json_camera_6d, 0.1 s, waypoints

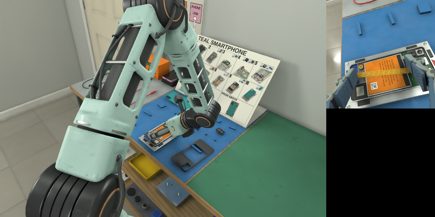R -6 86 906, -49 26 83, 73 -41 55, 93. Base. Camera 647, 0 -80 -60
{"arm": {"position": [-0.006, 0.086, 0.906], "rotation": [-0.479, -0.878, -0.012, 0.729, -0.406, 0.551], "gripper": 0.093}, "base": [0.000, 0.000, 0.000]}

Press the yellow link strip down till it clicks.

{"arm": {"position": [-0.002, 0.069, 0.898], "rotation": [-0.433, -0.900, 0.044, 0.795, -0.358, 0.489], "gripper": 0.053}, "base": [0.000, 0.000, 0.000]}
